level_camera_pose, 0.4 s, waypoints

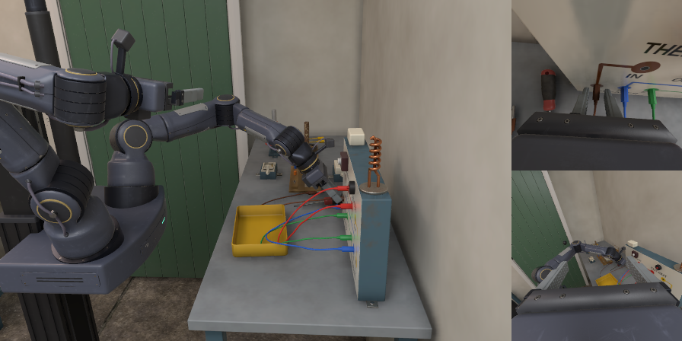R -169 139 818, 41 13 90, 90 12 -42, 110. L 216 544 1177, 62 78 -7, -11 0 -99, 28. Base. Camera 625, -2 36 93, 100 5 0
R458535455541513590590512458110 L554636544562578493489500401028 B500500500

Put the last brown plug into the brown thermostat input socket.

L553634545561579493489500401028
